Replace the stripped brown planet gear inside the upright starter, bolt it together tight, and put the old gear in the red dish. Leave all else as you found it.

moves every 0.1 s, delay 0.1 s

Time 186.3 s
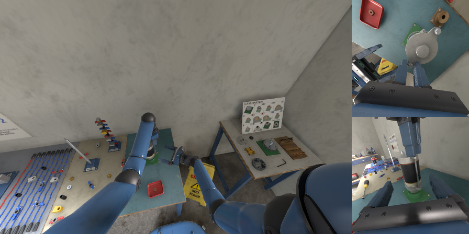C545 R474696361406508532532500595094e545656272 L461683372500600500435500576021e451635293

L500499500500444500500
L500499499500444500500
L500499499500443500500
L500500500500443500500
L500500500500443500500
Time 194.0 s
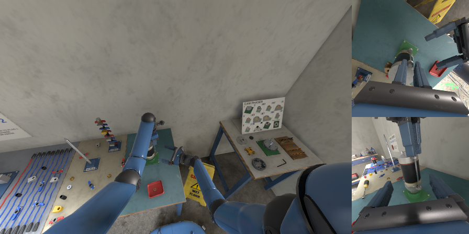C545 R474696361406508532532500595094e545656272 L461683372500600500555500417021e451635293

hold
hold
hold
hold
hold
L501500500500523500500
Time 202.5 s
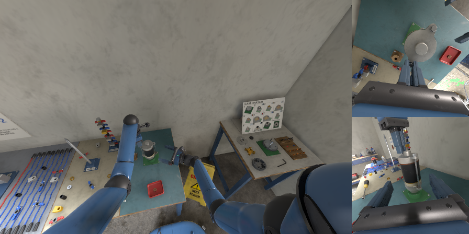C545 R475696361406508532532500595094e545656272 L438683367500600500540500408009e441639288

L501500499500558500500
L501500499500558500500
L501500499500557500500
L501500498499557500500
L501500498499557500500
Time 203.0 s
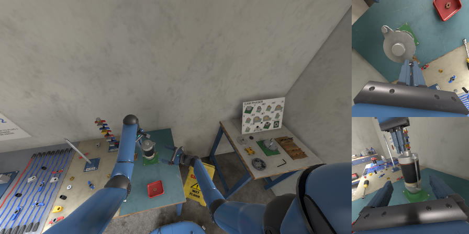C545 R474696361406508532532500595094e545656272 L438683367500600501437500422009e441639288

L501500498499557500500
L501500498499557500500
L501500498499557500500
L501500498499558500500
L500500498500558500500
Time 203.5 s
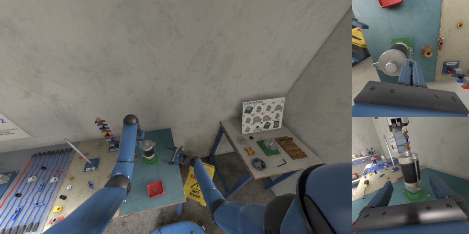C545 R474696361406508532532500595094e545656271 L438683367500600500400500509009e441638288

L500500498500557500500
L500500498499557500500
L499500498499557500500
L499500498500557500500
L499500498500557500500
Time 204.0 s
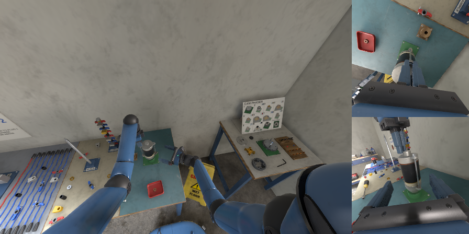C545 R474696361406508532532500595094e545656272 L438683367500600500473500596009e441638289

L499500499500557500500
L499500499500557500500
L499500499500557500500
L499500499500558500500
L499500500500558500500
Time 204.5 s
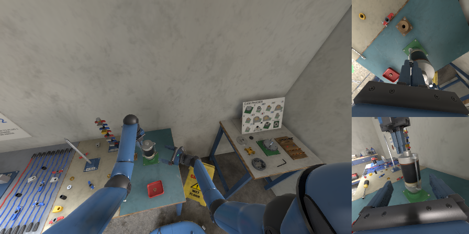C545 R474696361406508532532500595094e545656272 L438683367500600500573500569009e441638289

L499499500500544500500
L499497500501521500500
hold
hold
hold
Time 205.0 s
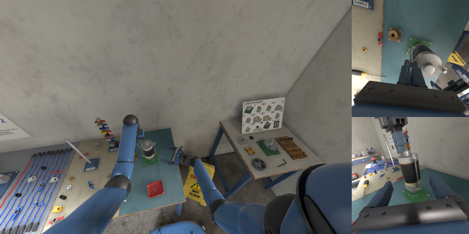C545 R474696361406508532532500595094e545656271 L438683367500600500597500523009e441639288

L500498500
L500499500500500500512
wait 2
L500500500
L500501500500496500500
L500500499500476500500
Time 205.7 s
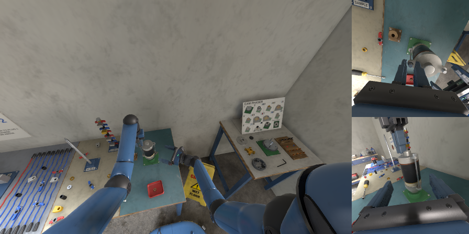C545 R474696361406508532532500595094e545656272 L438683367500600500597500523021e441638289

L500499499500454500500
L500499499500445500500
L500500500500443500500
L500500500499443500500
L500500500499444500500
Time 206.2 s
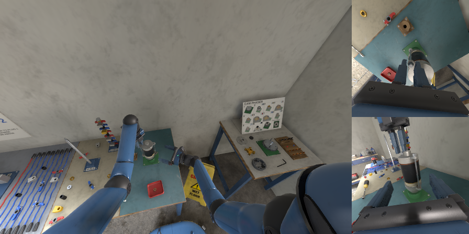C545 R474696361406508532532500595094e545656272 L438683367500600500551500586021e441639288

L500500500500444500500
L500500500500443500500
L500499499500443500500
L500499499500443500500
L501500500500443500500
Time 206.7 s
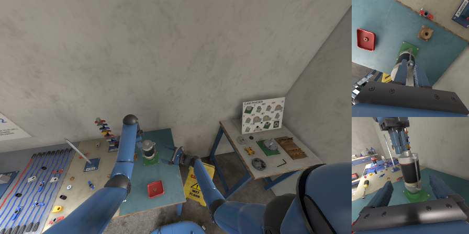C545 R474696361406508532532500595094e545656272 L438683367500600500448500586021e441639288

L501500500500443500500
L500500500500443500500
L500500500499444500500
L500500500499444500500
L500499500500443500500
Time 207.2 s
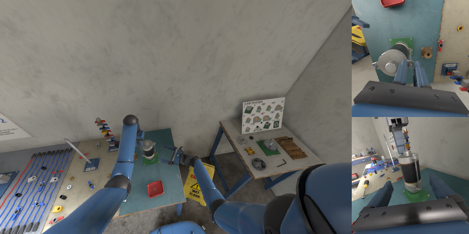C545 R474696361406508532532500595094e545656272 L438683367500600500400500494021e441639289

L500499499501443500500
L500499499500443500500
L500500500500443500500
L500500500500443500500
L500500500500443500500
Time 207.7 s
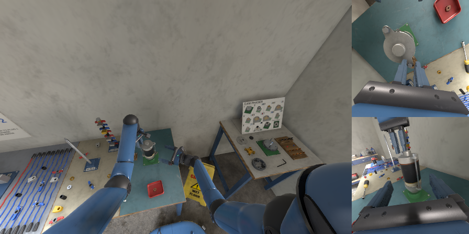C545 R474696361406508532532500595094e545656272 L438683367500600500449500414021e441639289

L500500500500443500500
L500499500500444500500
L500499499500447500479
L500500499500465500500
L500500500500486500500
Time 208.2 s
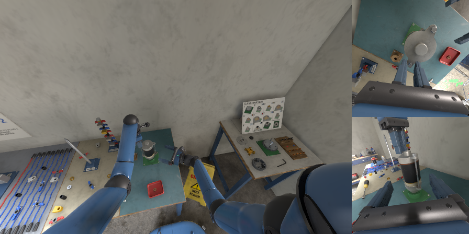C545 R474696361406508532532500595094e545656272 L438683367500600500559500420021e441638289

hold
hold
L501499499500500500500
hold
hold
L501499499500524500500
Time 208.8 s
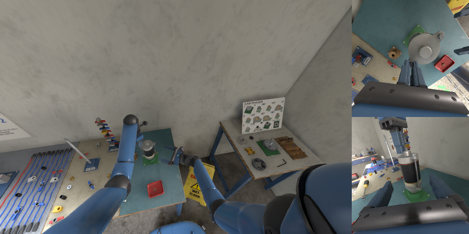C545 R474696361406508532532500595094e545656272 L438683367500600500569500428009e441639288

L501499499500549500500
L501499499500557500500
L501499499500557500500
L501500499500558500500
L501500499500558500500
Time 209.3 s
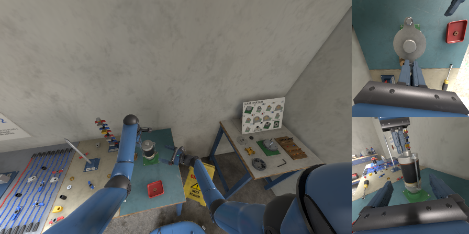C545 R475696361406508532532500595094e545656271 L438683367500600500487500401009e441639288

L501499499500558500500
L501499498499558500500
L501499498499558500500
L501499498499558500500
L501500498500558500500
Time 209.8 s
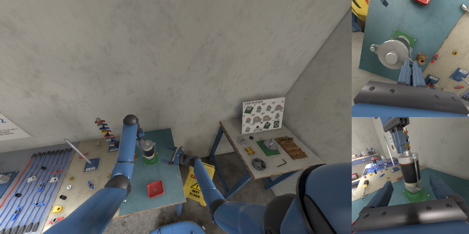C545 R474696361406508532532500595094e545656271 L438683367500600500406500466009e441639288

L500500498500558500500
L500500498499558500500
L500500498499558500500
L500500498499558500500
L500499498500558500500
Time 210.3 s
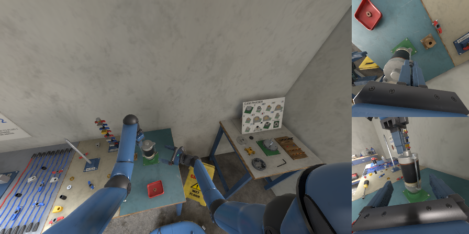C545 R474696361406508532532500595094e545656272 L438683367500600500427500568009e441639288

L500499498500558500500
L500500498500558500500
L499500499500558500500
L499500499500557500500
L499500499500557501500
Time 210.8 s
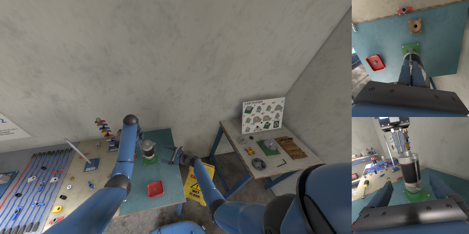C545 R474696361406508532532500595094e545656272 L438683367501600500516500599009e441638289

L499499499500557501500
L500499499500557500500
L500499499500553500512
L500499499500533500500
L500499499500512500500
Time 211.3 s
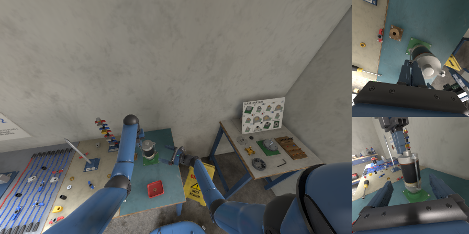C545 R474696361406508532532500595094e545656272 L438683367500600500596500528009e441639288

hold
L500500500500496500500
L500500500500475500500
L500500500500454500500
L500500500500445500500
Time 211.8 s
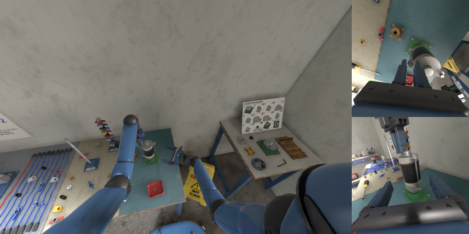C545 R474696361406508532532500595094e545656272 L438683367500600500588500548021e441639288

L500500500500444500500
L500499500500443500500
L500499500500443500500
L500500500500443500500
L500500500500443500500
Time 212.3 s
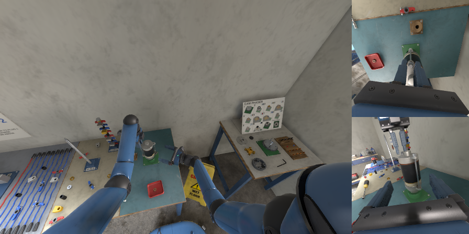C545 R474696361406508532532500595094e545656272 L438683367500600500511500599021e441639289

L500500500500443500500
L500499500500443500500
L500499499500443500500
L500500499500443500500
L500500500500443500500
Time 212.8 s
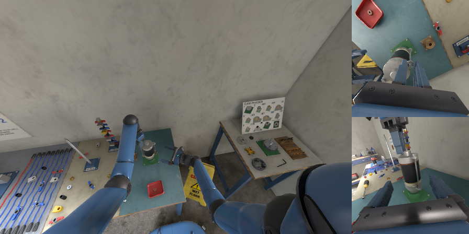C545 R474696361406508532532500595094e545656272 L438683367500600500411500546021e441639288

L500500500500444500500
L500500500500443500500
L500500500500443500500
L500499500500443500500
L500499500500443500500
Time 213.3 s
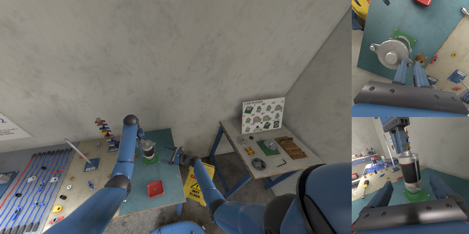C545 R474696361406508532532500595094e545656272 L438683367500600500418500443021e441639288

L500499499500443500500
L500500499500443500500
L500500500501444500500
L500500500501443500500
L500500500500443500500
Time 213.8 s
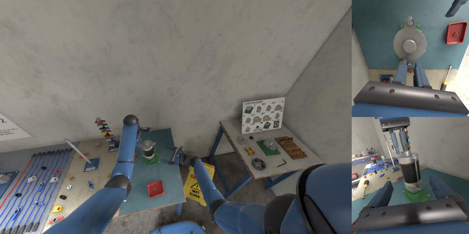C545 R474696361406508532532500595094e545656272 L438683367500600500511500401021e441639288

L500500500500447500479
L500499500500466500500
L501499499500486500500
hold
hold
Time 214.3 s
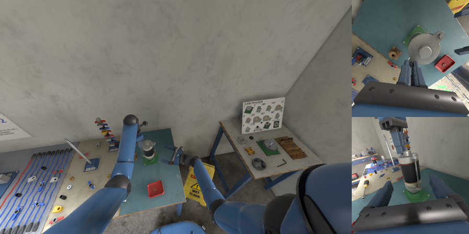C545 R474696361406508532532500595094e545656272 L438683367500600500569500428009e441639288

hold
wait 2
L500500499500524500500
L500500499500548500500
L501500499500557500500
L501500499500557500500
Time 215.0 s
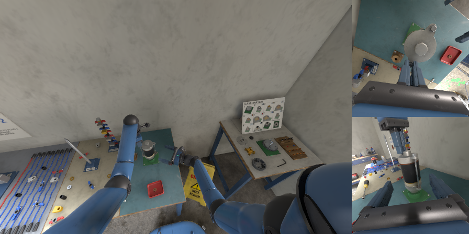C545 R474696361406508532532500595094e545656272 L438683367500600500539501408009e441639288

L501500499499557500500
L501500499499558500500
L501500499500558500500
L501500499500557500500
L501500498499557500500
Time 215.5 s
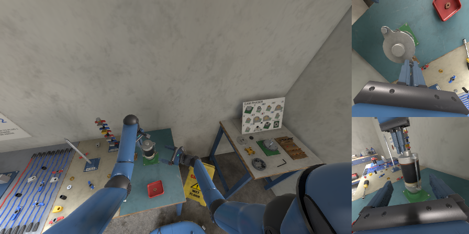C545 R474696361406508532532500595094e545656272 L438683367500600501446500416009e441639288

L501500498499558500500
L500500498499558500500
L500500498499557500500
L500500498500557500500
L500500498500557500500
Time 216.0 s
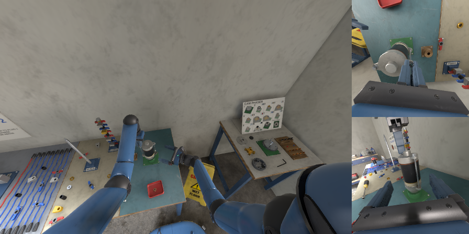C545 R474696361406508532532500595094e545656271 L438683367500600500402500520009e441639288

L500500498499558500500
L500500498499558500500
L500500498500557500500
L500500498500557500500
L500500499500557500500
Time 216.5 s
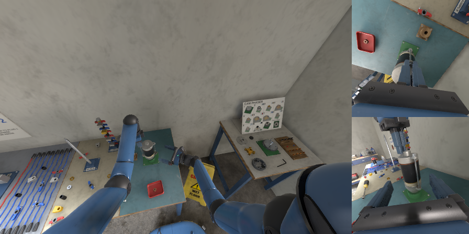C545 R474696361406508532532500595094e545656271 L438683367500600500473500596009e441639288

L500500499500558500500
L499500499500557500500
L499500499500557500500
L500500499500557500500
L500500499500553500512
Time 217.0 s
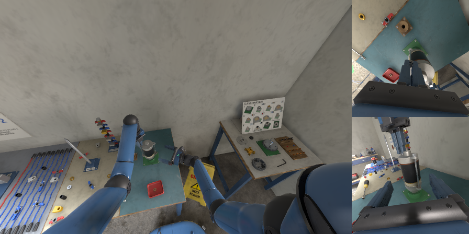C545 R474696361406508532532500595094e545656272 L438683367500600500573500568009e441638289

L500500499500533500500
L500500499500511500500
L500499500
L500499500500496500500
L500499500500476500500
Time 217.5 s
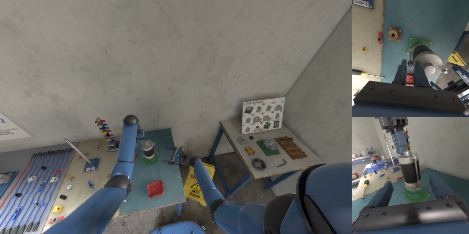C545 R474696361406508532532500595094e545656272 L438683367500600500597500524021e441638289

L500500500500455500500
L500500500500445500500
L500500500500443500500
L500499500500443500500
L500499500500443500500
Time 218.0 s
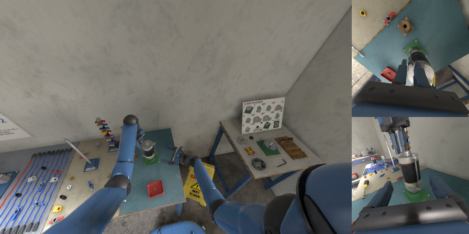C545 R474696361406508532532500595094e545656272 L438683367500600500551500586021e441639289

L500500500500443500500
L500500499500443500500
L500500499499443500500
L500500500499444500500
L500499500500444500500
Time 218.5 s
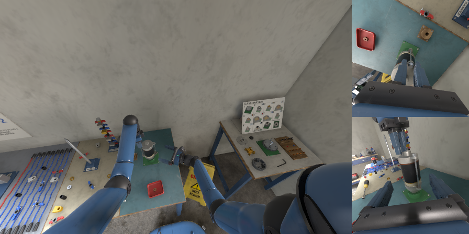C545 R474696361406508532532500595094e545656272 L438683367500600500448500585021e441639288

L500499500500443500500
L500500500500443500500
L500500500500443500500
L500500500500443500500
L500499500500443500500
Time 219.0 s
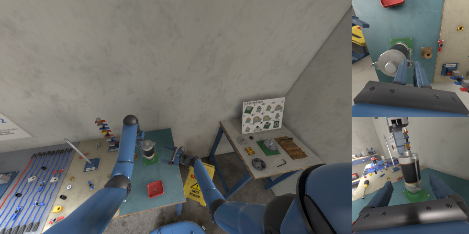C545 R474696361406508532532500595094e545656272 L438683367500600500400500494021e441639288

L500499500500443500500
L500500499500443500500
L500500499500444500500
L500500500500444500500
L500499500500443500500
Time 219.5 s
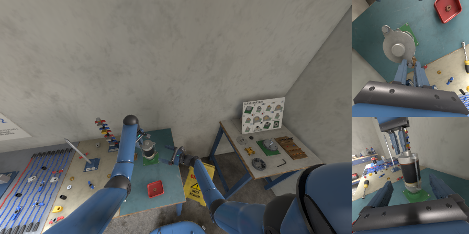C545 R474696361406508532532500595094e545656272 L438683367500600500449500414021e441639288

L500499500500443500500
L500500500500443500500
L500500500500447500479
L500500500500466500500
L500500499500486500500
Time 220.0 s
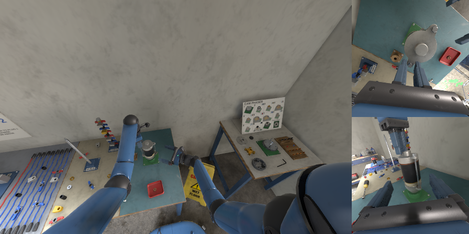C545 R474696361406508532532500595094e545656272 L438683367500600500552500414021e441638289

L501499499500496500500
hold
hold
hold
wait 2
L501500500500524500500
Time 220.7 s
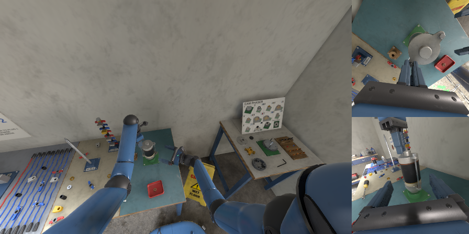C545 R475696361406508532532500595094e545656272 L438683367500600500569500428009e441639288

L501500500500549500500
L501500499500557500500
L501500499500558499500
L501500499500558499500
L501500499500558500500
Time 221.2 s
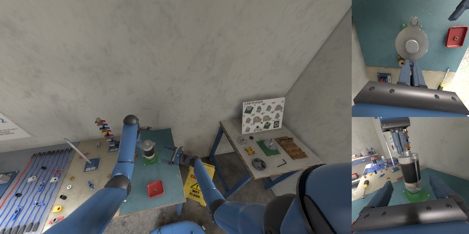C545 R475696361406508532532500595094e545656272 L438683367499600500508500400009e441639288

L501500499500558500500
L501500498499558500500
L501500498499557500500
L501500498500557500500
L501500498500558500500
